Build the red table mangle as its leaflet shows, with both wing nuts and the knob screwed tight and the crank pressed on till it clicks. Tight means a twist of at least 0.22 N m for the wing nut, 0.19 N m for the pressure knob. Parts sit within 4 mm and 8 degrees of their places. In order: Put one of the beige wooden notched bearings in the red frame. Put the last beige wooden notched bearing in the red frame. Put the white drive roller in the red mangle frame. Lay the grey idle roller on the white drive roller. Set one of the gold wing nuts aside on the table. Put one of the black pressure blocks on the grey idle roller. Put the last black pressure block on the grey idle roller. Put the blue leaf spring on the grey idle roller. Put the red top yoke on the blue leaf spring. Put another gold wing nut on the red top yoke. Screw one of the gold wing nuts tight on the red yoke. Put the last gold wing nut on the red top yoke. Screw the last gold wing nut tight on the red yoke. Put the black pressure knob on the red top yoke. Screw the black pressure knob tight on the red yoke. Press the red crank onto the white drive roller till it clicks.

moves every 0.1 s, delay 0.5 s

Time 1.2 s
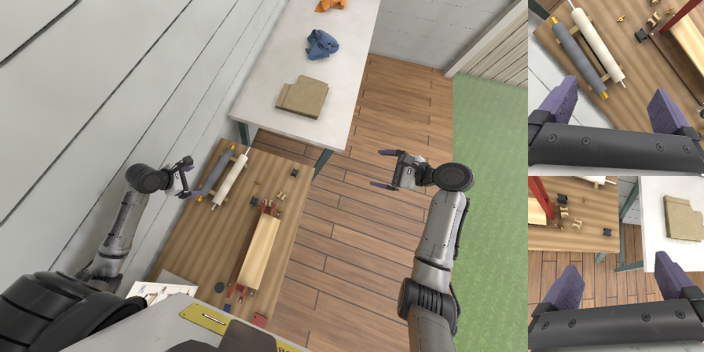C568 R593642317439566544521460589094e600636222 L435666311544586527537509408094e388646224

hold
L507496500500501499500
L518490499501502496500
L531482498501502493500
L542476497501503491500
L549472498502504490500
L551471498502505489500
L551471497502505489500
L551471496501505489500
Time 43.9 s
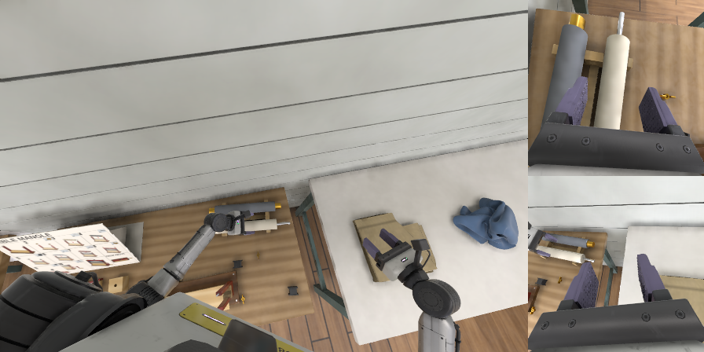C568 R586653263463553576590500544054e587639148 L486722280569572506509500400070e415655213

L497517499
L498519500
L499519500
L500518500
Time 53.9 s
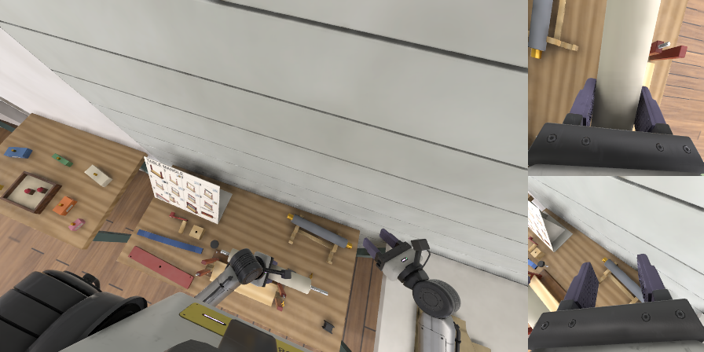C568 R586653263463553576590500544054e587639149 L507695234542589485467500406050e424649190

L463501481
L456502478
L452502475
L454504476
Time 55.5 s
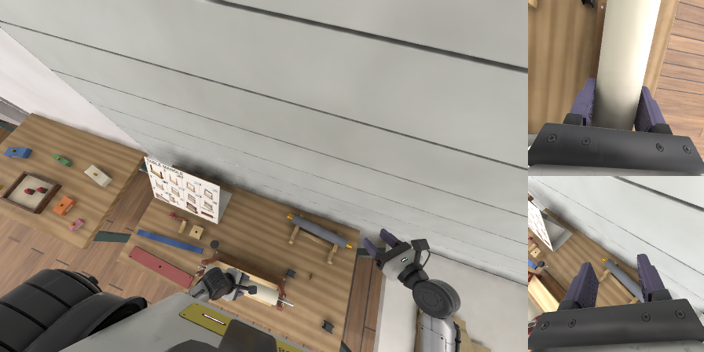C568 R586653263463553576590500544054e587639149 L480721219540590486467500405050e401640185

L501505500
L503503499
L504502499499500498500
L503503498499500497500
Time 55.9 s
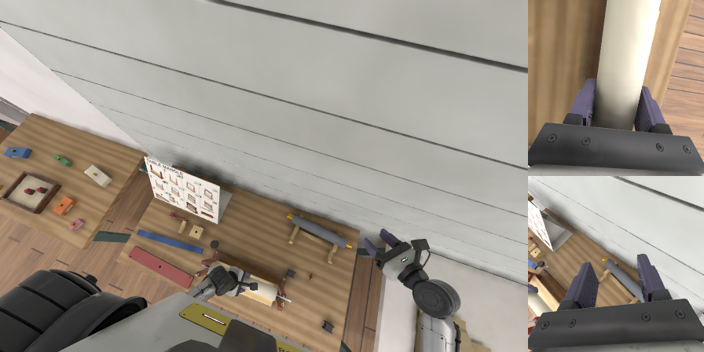C568 R586653263463553576590500544054e587639148 L480735219539591487467500405050e406645189

L501504500499500497500
L501506500499500498500
L500508501
L498509501
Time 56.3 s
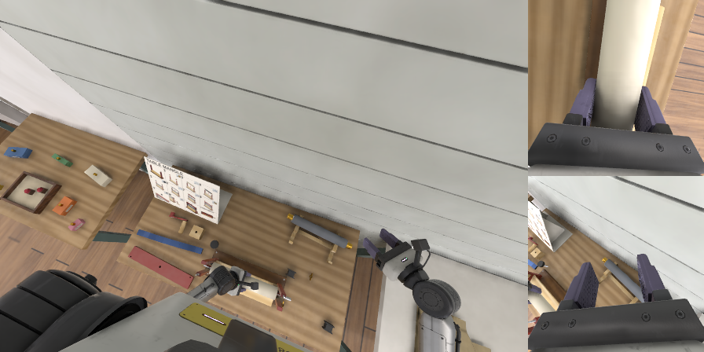C568 R586653263463553576590500544054e587639148 L481739219539591486467500405050e408646191

L498509500
L499508501
L499504501
hold
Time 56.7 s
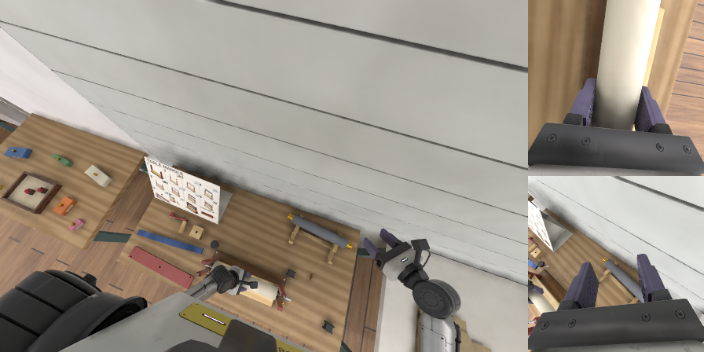C568 R585653263463553576590500544054e587639148 L481742219543589485467500405050e408647194

hold
hold
L500498500500500500520
L500500500
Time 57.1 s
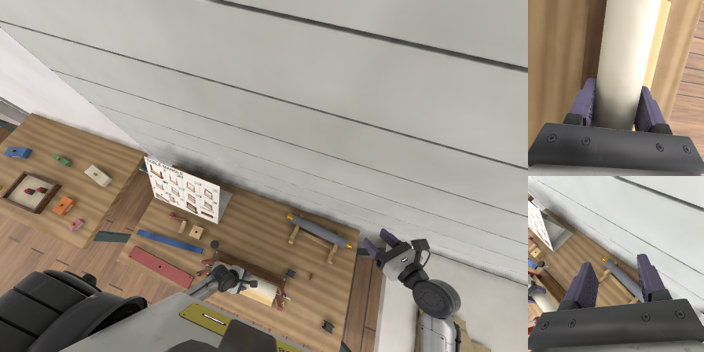C568 R586653263463553576590500544054e587639149 L480746219542589485467500405050e409649196

hold
L500500500
hold
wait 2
L500493500
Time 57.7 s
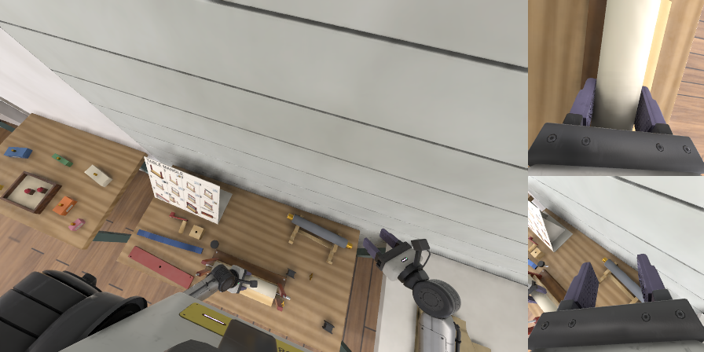C568 R586653263463553576590500544054e587639149 L480746219542589485467500406050e410649196

L500482500
L499468501e485490489
L498457504
L495454514500497498500
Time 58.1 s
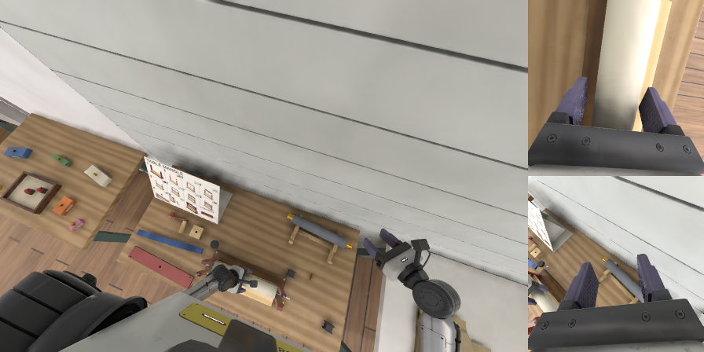C568 R586653263463553576590500544054e587639148 L480746219542589485467500405070e410649196

L493456526499493495500
L490461536498491493500
L488464541498490493500
L488465542498489493500e478494515
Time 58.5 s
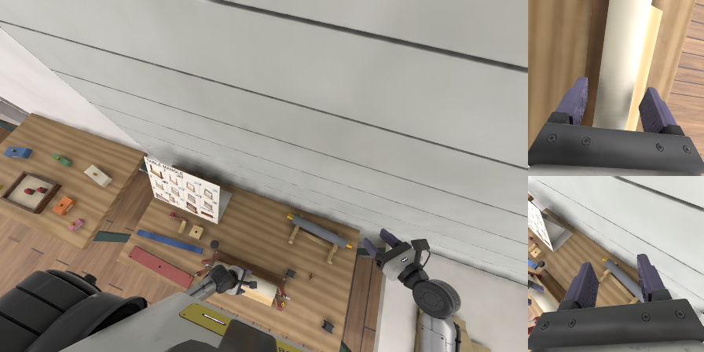C568 R586653263463553576590500544054e587639149 L480737220542589485467500406070e406647193

L488466542498489492500e479494516
L487466543499490492500e481495515
L487466543500490493500e483496514
L488465542500490493500
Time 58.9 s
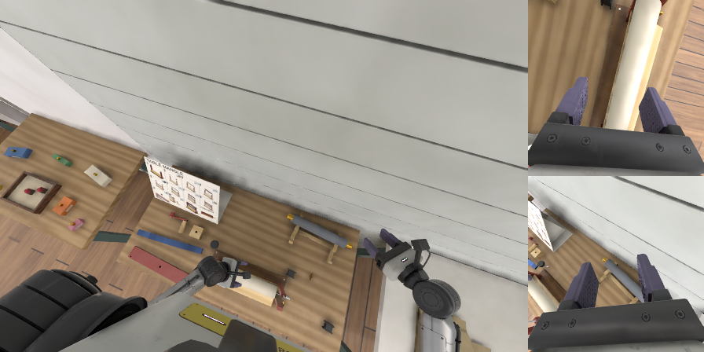C568 R586653263463553576590500544054e587639148 L477719231550586488477500403070e398642191

L488465542500489492500
L488466543500489492500
L487466543500490493500
L487465543501490493500
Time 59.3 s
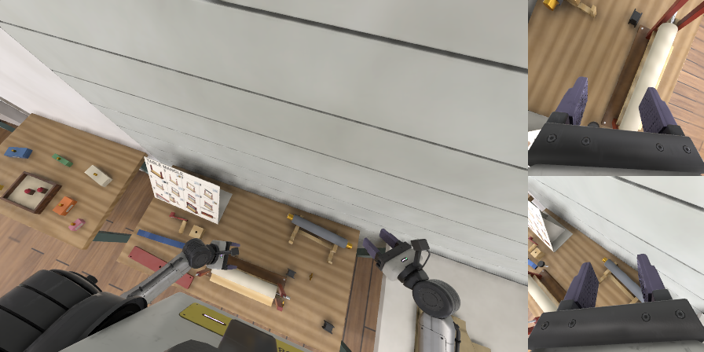C568 R586653263463553576590500544054e587639148 L471705248560580495492500400070e389640197

L487465542501490493500
L488466542501490492500
L488466542502490493500
L487466542502489493500
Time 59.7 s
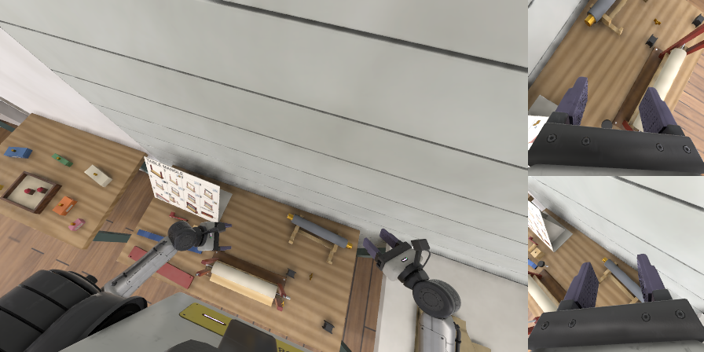C568 R586653263463553576590500544054e587639148 L466690266568573505507500400070e383638203

L487465542502489493500
L487466542502490493500
L487467540503490493500
L489472534503492495500
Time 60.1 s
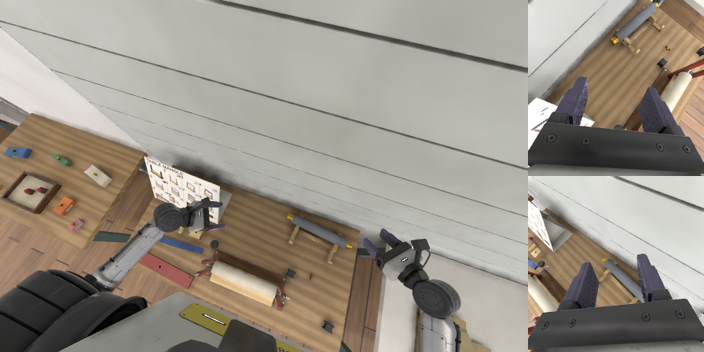C568 R586653263463553576590500544054e587639148 L460676284574566516521499402070e379637209

L492479525502494496500
L495488516501496497500
L498496506
hold
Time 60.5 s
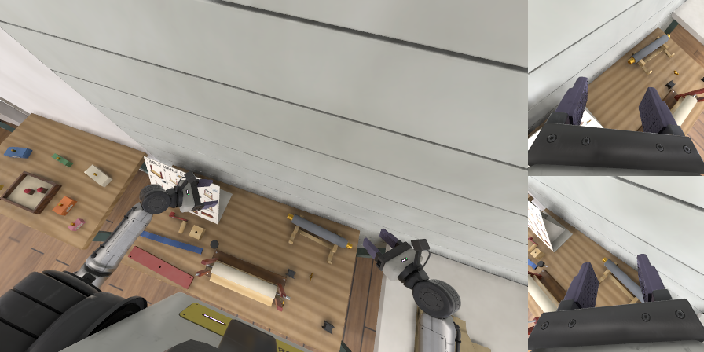C568 R586653263463553576590500544054e587639148 L454661301576558529536499407070e378638216

hold
R500501500
R500505500e500505500 L500505500e499504500
R500512500e500512500 L500512500e499511501
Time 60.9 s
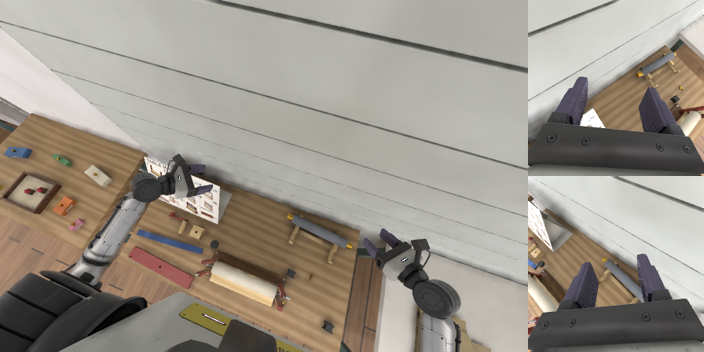C568 R586653263463553576590500544054e587639148 L451653310577553536543499410070e378639221

R500520500e500519500 L500520500e499518500
R500525500e499522500 L500525500e501522499
R500526500e498523500 L500527500e501523499
R500524500e499522500 L500524500e501522499
R500521500e500521500 L500521500e500521500
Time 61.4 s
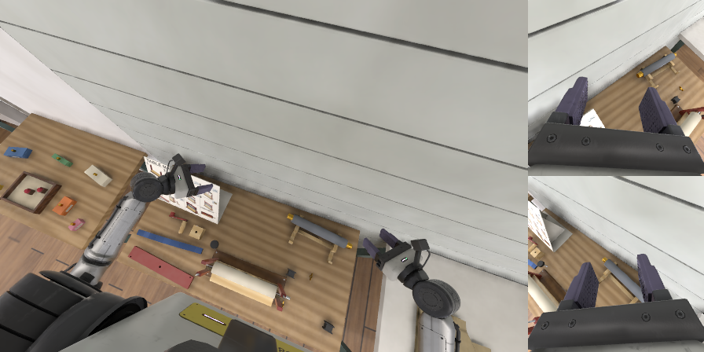C568 R586653263463553576590500544054e587639148 L451654310577553536543500410070e378639221

R500520500e500521500 L500520500e500521500
R500520500e500521500 L500520500e500521500
R500520500e500521500 L500520500e500521500
R500518500e501520500 L500518500e499520501
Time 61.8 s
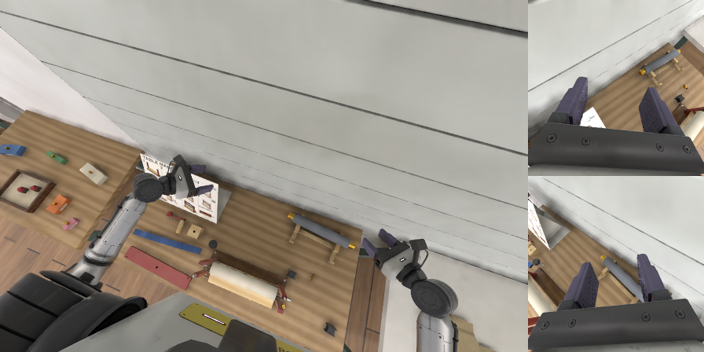C568 R586655263463553576590500544054e586639148 L451655310577553536543500410070e379639221

R500512500e503517500 L500512500e498517502
hold
hold
hold
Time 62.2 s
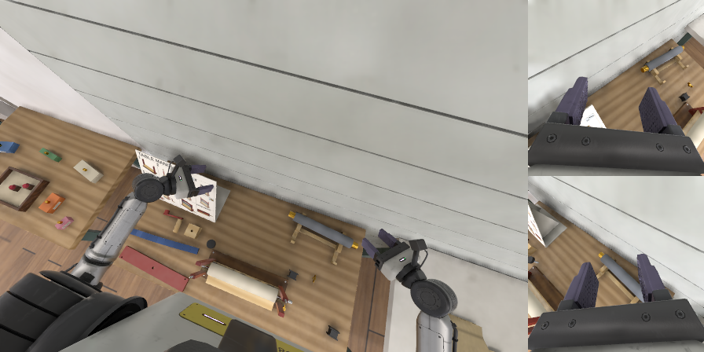C568 R586655263463553576590500544054e586639148 L451655310577553536543500410070e379639221

hold
hold
R496511503500497500516
R492524508499493500500
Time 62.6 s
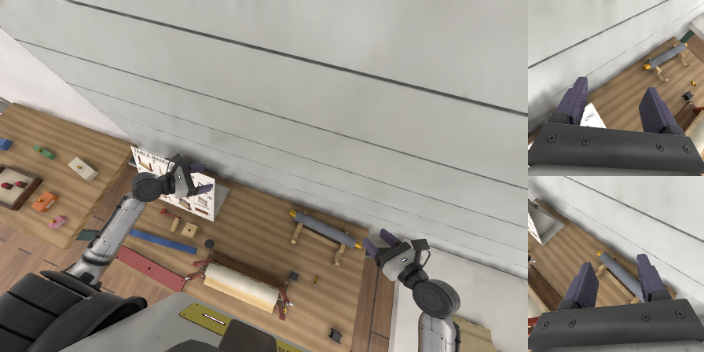C568 R586653263463553576590500544054e587639148 L451653310577553536543500410070e378639222

R488537512498489499500
R486545514498486499500
R485550515498484499500
R484552515498484498500
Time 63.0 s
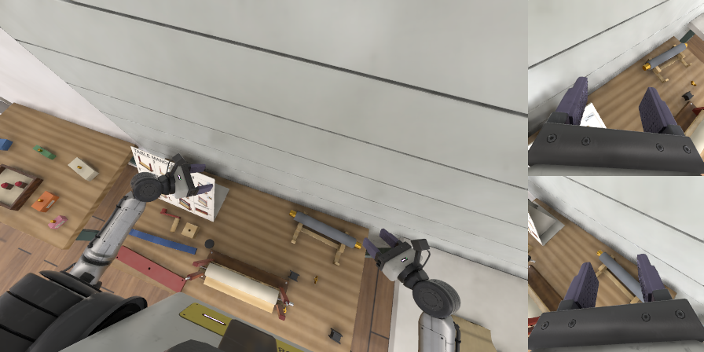C568 R585653263463553576590500544054e587639148 L451653310577553536543500410070e378639222

R484552515498485498500
R484552515498485498500
R485552515498484498500
R485551515498484498500
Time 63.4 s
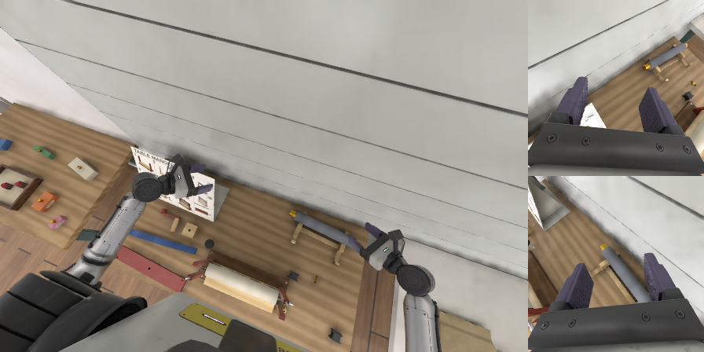C568 R579673269449555566579501561070e589643159 L451653310577553536543500410070e378639222

R486550514499485498500
R486547513499486497500
R489538510499489498500
R493527507499492498500
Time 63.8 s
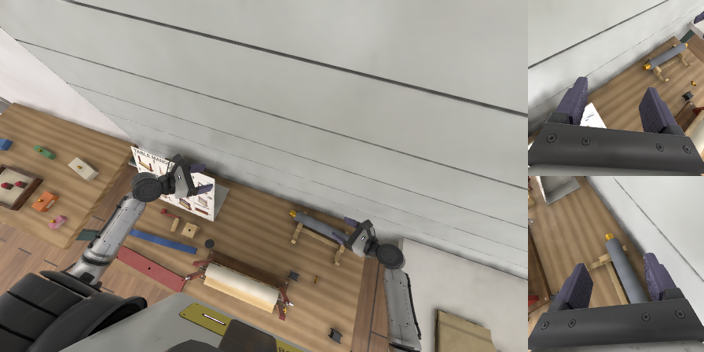C568 R573692275438558553566500576070e588647170 L451653310577553536543500410070e378639222

R497514503
R499504501499498499500
hold
hold
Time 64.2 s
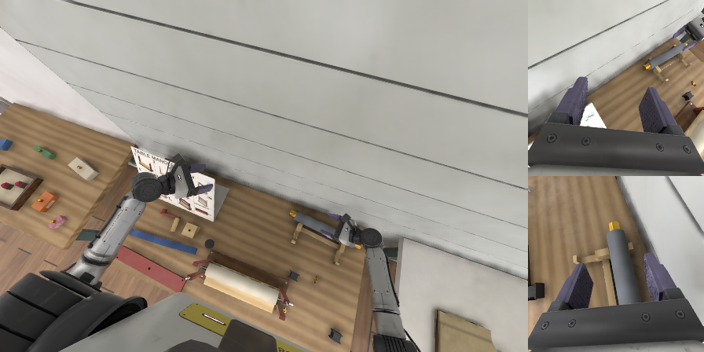C568 R567712281430560538548500588070e585651188 L451653310577553537543500410070e378639221

hold
hold
hold
R501501499
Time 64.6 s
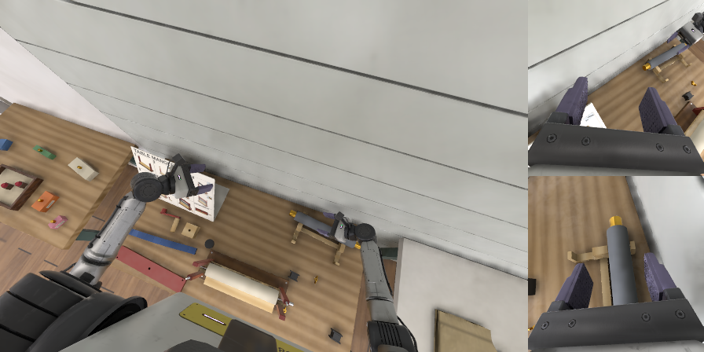C568 R566717282428561533542500591070e583652195 L451653310577553536543500410070e378639222

hold
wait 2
R502505499499501497500
R504510498497501493500
R507516496494500488500
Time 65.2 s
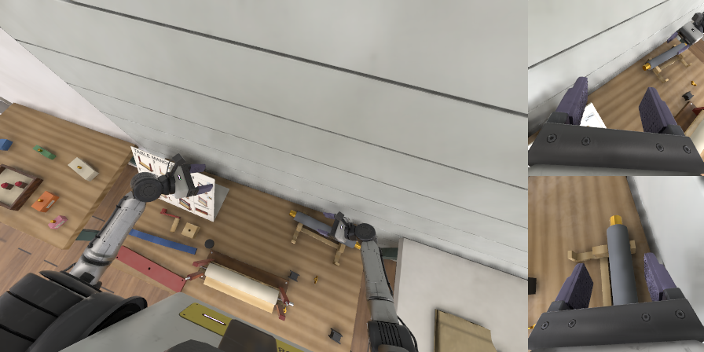C568 R566717282429562533542500591070e583652195 L451653310577553536543500410070e378639221

R509519496493500485500
R510521495492500484500
R510522495492500484500
R509519496493500485500
R507516497494500488500
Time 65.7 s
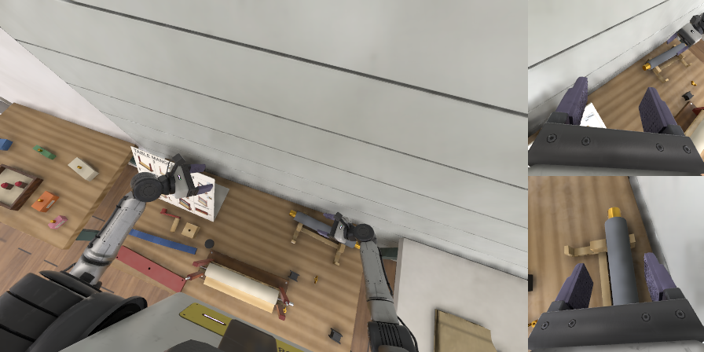C568 R567720281433567532543500590070e583652195 L451653310577553536543500410070e378639222

R504516498496500493500
R503517499498500497500
R502518499
R500519499
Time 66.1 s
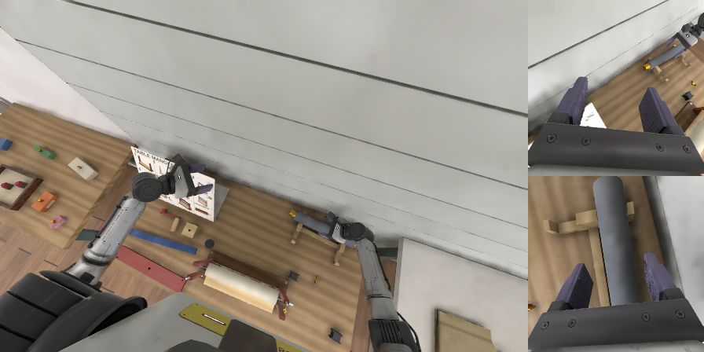C568 R571729279451584524543500590070e585651197 L451653310577553536543500410070e378639222

R499519500
R500516500
R500510500
hold
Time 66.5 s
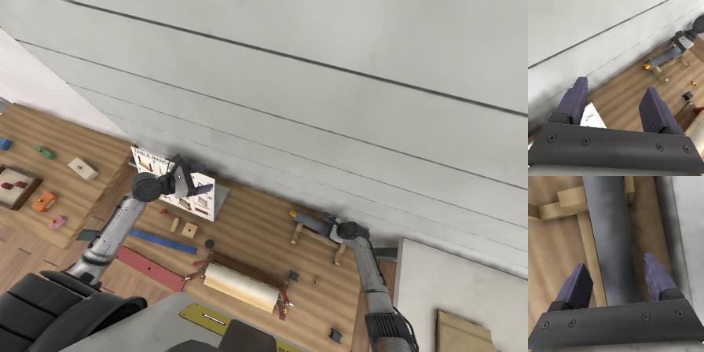C568 R573736278458589519543500590070e583651200 L451653310577553536543500410070e378639221

hold
hold
hold
R500500500500500500460
